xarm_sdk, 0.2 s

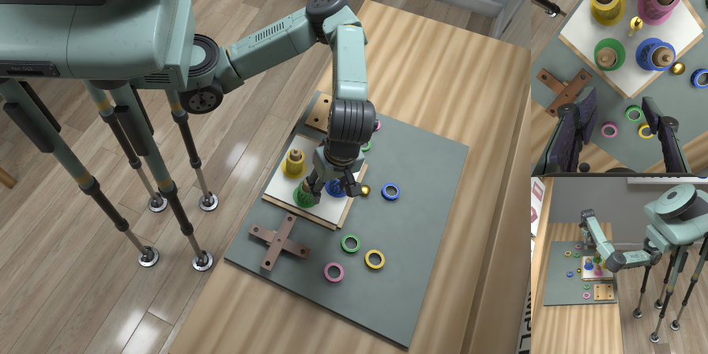R 546 -278 1027, -1 0 -100, 94 34 -1, 58. Base. Camera 419 -686 1819, -2 48 -88, 100 3 0
arm.set_servo_cartesian([545.5, -277.5, 1027.3, -179.6, -0.3, 109.9])
arm.set_gripper_position(411)
base.move(0.0, 0.0, 0.0)

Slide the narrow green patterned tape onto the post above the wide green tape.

arm.set_servo_cartesian([572.5, -307.8, 996.2, -179.9, -0.1, 109.9])
base.move(0.2, 0.0, 0.0)
